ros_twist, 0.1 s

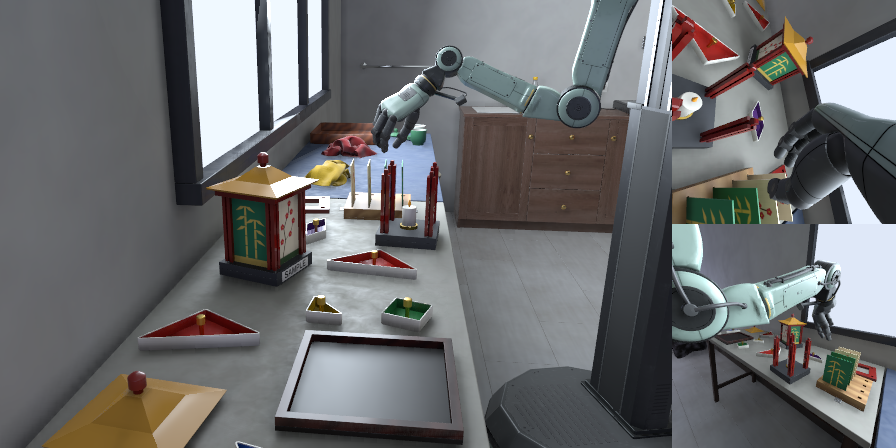R 574 -188 224, 21 -38 -90, 88 47 1, 27, tips 19 31 149, 31 79 150, 8 77 150, -13 49 80. Base. Camera 943 1405 515, -13 -94 -30, -99 14 0

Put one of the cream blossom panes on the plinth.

twist: {linear: {x: 0.060, y: -0.072, z: -0.028}, angular: {x: -0.03, y: 0.02, z: -0.51}}
gripper: {position: 0.016}
thumb: {thumb_x: 0.000, thumb_y: 0.000, thumb_z: 0.000}
index: {index_x: 0.000, index_y: 0.000, index_z: 0.000}
middle: {middle_x: 0.000, middle_y: -0.017, middle_z: 0.000}
ring: {ring_x: 0.000, ring_y: 0.000, ring_z: 0.000}
cmd_vel: {linear: {x: 0.000, y: 0.000}, angular: {z: 0.00}}
